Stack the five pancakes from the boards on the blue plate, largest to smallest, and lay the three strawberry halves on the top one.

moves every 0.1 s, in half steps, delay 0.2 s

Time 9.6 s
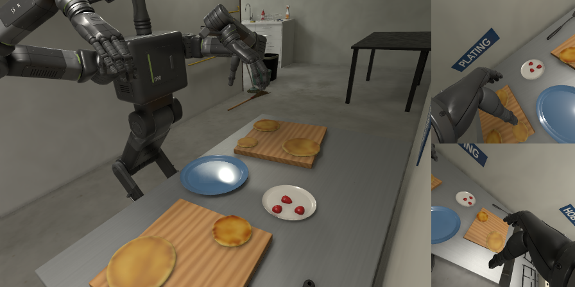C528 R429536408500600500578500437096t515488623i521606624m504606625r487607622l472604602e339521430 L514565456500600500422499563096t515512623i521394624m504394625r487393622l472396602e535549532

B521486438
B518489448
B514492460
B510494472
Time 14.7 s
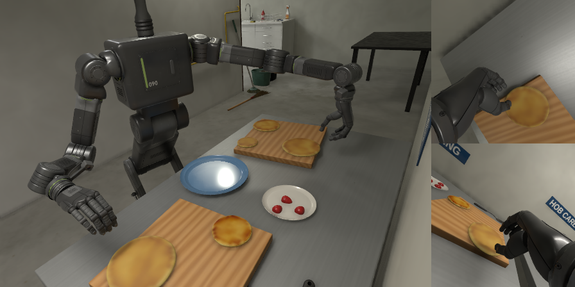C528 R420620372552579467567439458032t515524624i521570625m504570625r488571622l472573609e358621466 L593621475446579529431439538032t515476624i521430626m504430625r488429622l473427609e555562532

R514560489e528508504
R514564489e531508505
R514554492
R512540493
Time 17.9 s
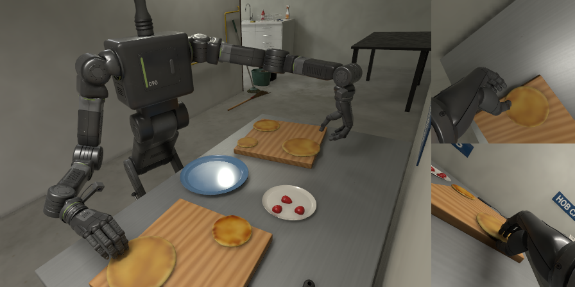C528 R425637368552579467567438459016t515531624i521562625m504562625r488562622l472564609e366623465 L593621475446579529431439538032t515476624i521430626m504430625r488429622l473427609e554562532

Ri500495500m500495500r500494500l501495500
Ri500495500m500495500r500494500l501494500
Ri500495500m500495500r500494500
Ri500494500m500495500r500494500l500495500
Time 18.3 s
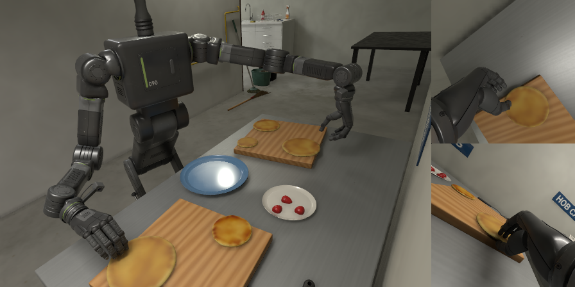C528 R425637368552579467567438459012t515531625i521558626m504558625r488557622l472559609e366623465 L593621475446579529431439538032t515476624i521430626m504430625r488429622l473427609e554562532

Ri500494500m500494500r500494500l500495500
Ri500493499m500494500r500495500l500495500
Ri500493498m500493499l500496500
Rt500505499i500496499m500498499
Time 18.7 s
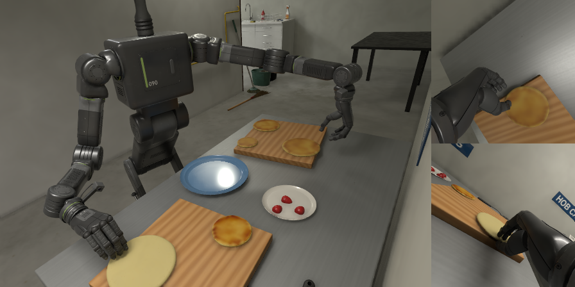C528 R425637368552579467567438459007t515531625i521553626m504552626r487549622l472552609e366623465 L593621476446579529431439538032t515476624i521430626m504430625r488429622l473427609e554562532

Rt500507499m500499498
Ri500498500m500499499
hold
Ri499497499
Rt500507499i499497499m500497499
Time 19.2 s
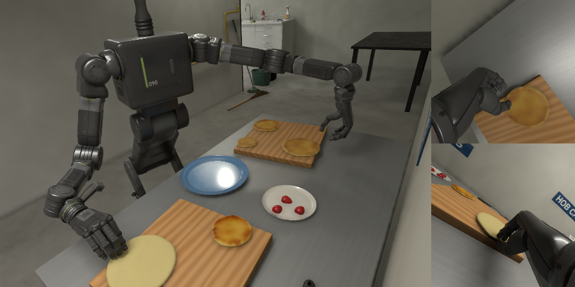C528 R425637368553578467567438459005t515531625i521550625m504551626r488547622l472549609e366623465 L593621476446579529431439538032t515476624i521430626m504430625r488429622l473427609e554562532

R500498500
R503488498
R509472495503502501500m501497499
R515454491i500497499m501497499
R519440489
R521428488
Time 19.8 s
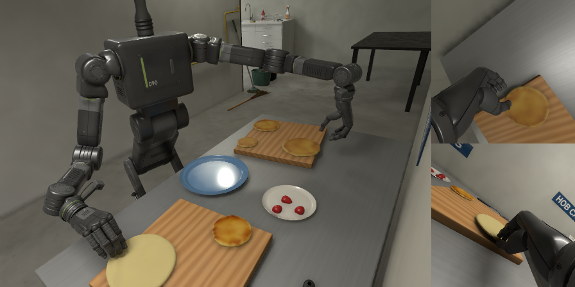C528 R426633367552579468567439457002t515533625i521549625m504550626r488547622l472549609e365622463 L593621475446579529431439538032t515476624i521430626m504430625r488429622l473427609e554562532

R519422486
R516426488e509492464
R514436492
R507460496
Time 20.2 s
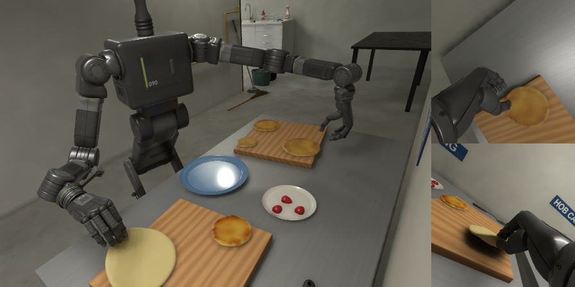C528 R431618364552579468567439457002t515533625i521549625m504550626r488547622l472549609e366620455 L593621475446579530431439538032t515476624i521430626m504430625r488429622l473427609e554562532

hold
hold
hold
hold
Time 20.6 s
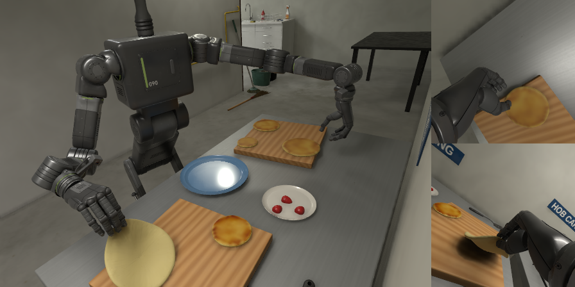C528 R432612363552579468567439457002t515533625i521549625m504550626r488547622l472549609e366620453 L593621475446579530431439538032t515476624i521430626m504430625r488429622l473427609e555562532

hold
R503478501
R507452500
R518416506498496501500
R527394514499492503500
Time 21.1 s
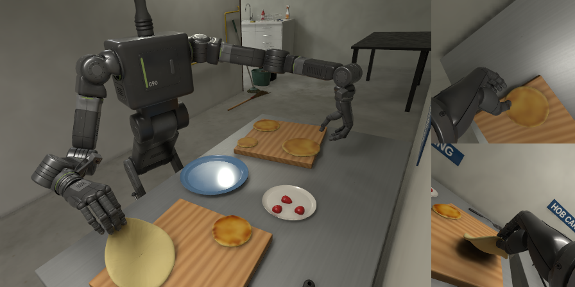C528 R433607363552579468567439457002t515533625i521549625m504550626r488547622l472549609e367619451 L593621475446579530431439538032t515476624i521430626m504430625r488429622l473427609e555562532

R534404533502486503500
R541430552503480505500e510478459
R548464571503472505500e512490477
R554484589504468507500e510496489
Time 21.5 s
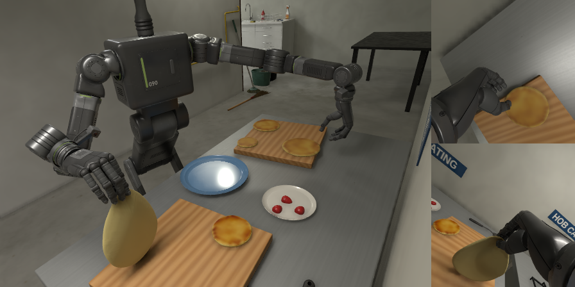C528 R441589370552581474572441464002t514533625i521549625m504550626r488547622l472549609e367613440 L593621475446579530431439538032t515476624i521430626m504430625r488429622l473427609e554562532

R562496605503462510500e513498490
R568496616502458511500e521498488
R570498619502458511500e528498485
R570496619502458511500e540494481
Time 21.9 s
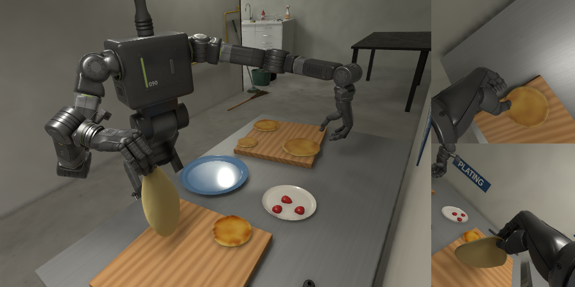C528 R454587392551585489584448484002t514533625i521549625m504550626r488547622l472549609e370613437 L593621475446579530431439538032t515476624i521430626m504430625r488429622l473427609e555562533

R571498621502456511500e550494479
R570498619500456512500e562492479
R572498618500456512500e573492481
R573496620497456511500e584490484
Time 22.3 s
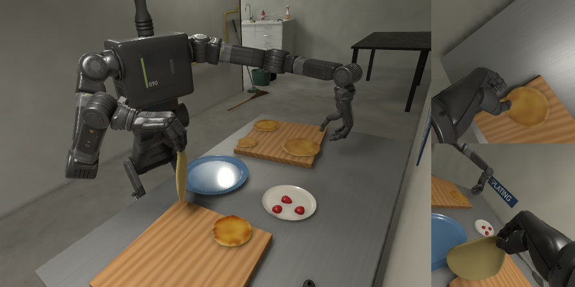C528 R470588418544590505589456511002t514533625i521549625m504550626r488547622l472549609e380612433 L593621475446579530431439538032t515476624i521430626m504430625r488429622l473427609e555562532

R572496622496458509500e593488491
R572496622496458509500e597486497
R567496611496460509500e590476494
R558498600495464508500e572466484
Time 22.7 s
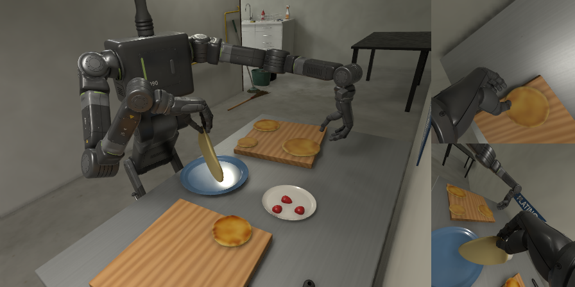C528 R485588444533593515584464540002t514533625i521549625m504550626r488547622l472549609e400609431 L593621475446579530431438538032t515476624i521430626m504430625r488429622l473427609e555562533

R549504585496470505500e552462478
R540514569498476504500e534462475
R528540551499482503500e513480487
R516562530498488501500e493508504
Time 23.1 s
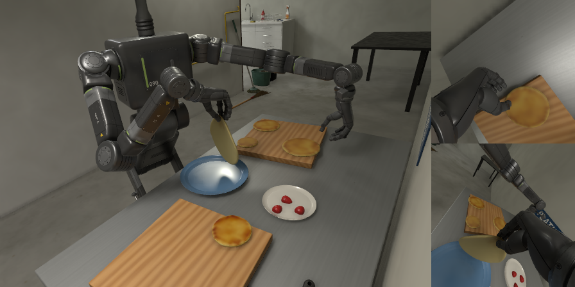C528 R497589464523595518574470560002t514533625i521549625m504550626r488547622l472549609e412601426 L593621475446579529431439538032t515476624i521430626m504430625r488429622l473427609e555562533

R483562492
R450550460502498499500
R435550443
R438560444t501506499
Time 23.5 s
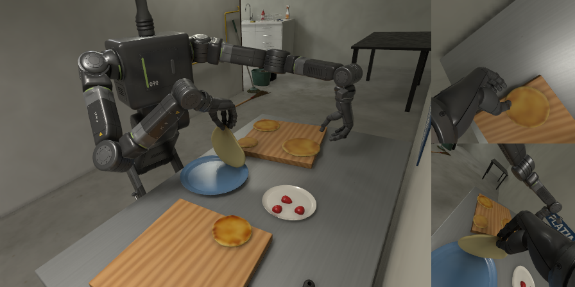C528 R494602463521596519570471565002t514533625i521549625m504550626r488547622l472549609e404604426 L594621476446579529431438538032t515476624i521430626m504430625r488429622l473427609e555562533

R441568449
R445574452
R450576456i500496499m500497499
R450578456
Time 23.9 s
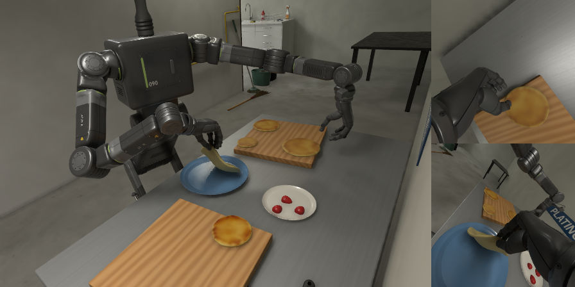C528 R482616452522596520570471565002t515533626i521549625m504550626r488547622l472549609e386607427 L593621475446579529431439538032t515476624i521430626m504430625r488429622l473427609e555562533

R453578461498500501500
R458576462
R469558472
R481536484
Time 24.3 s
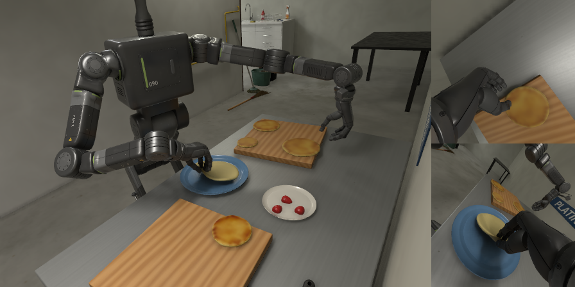C528 R472634443521596519570471565002t515533626i522549625m504550627r488547622l472549609e373608431 L593621475446579529431439538032t515476624i521430626m504430625r488429622l473427609e555562533

R489516493t500505499i499500500m500500499r500503500l500503500
R493504497t500502499i499507501m500507499r500510500l499510501
Rt500500499i499510500m500511499l499512501
Rt500499499i499511500m500510499r500512500l500508500
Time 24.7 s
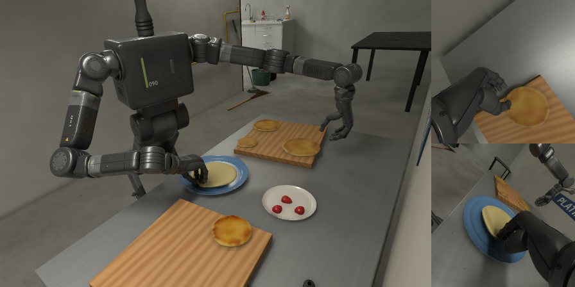C528 R470639441521596519570471565003t515534625i521551626m504552626r488551622l472553610e371609432 L593621475446579529431438538032t515476624i521430626m504430625r488429622l473427609e555562533

Rt500498499i500513499r500507500l501505499
Ri500505500l501504499
Ri500500499
hold
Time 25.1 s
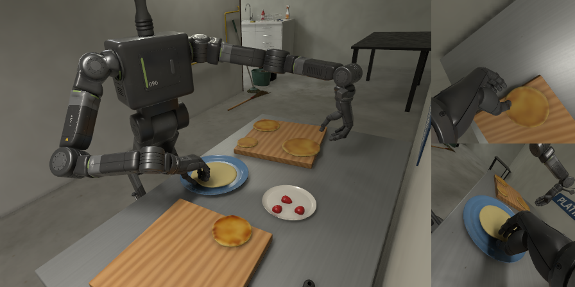C528 R470639441521596519571472565016t515532624i521564626m504562625r488562622l472562609e371609432 L593621475446579529431438538032t515476624i521430626m504430625r488429622l473427609e555562532

Ri500498500
Rt500498500i500502500m500502500r500503500l500502500
R493498497 L489516502
R489496493r500502500 L482538504
R479484485 L479556508
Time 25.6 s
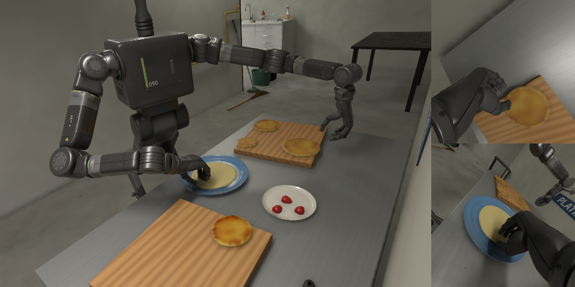C528 R470639441521596519570472565017t515531624i521562625m504563625r487563622l472565609e370608432 L593621475446579529431439538032t515476624i521430626m504430625r488429622l473427609e554563533

R470466474t500497500i500502500m500502500r500502500l500502500 L479560508
R457440452500502500500t500493500i500507500m500507500r500506500l500507500 L482556509
R444418431502506499500 L485546507
R433406412502520499500 L482528509
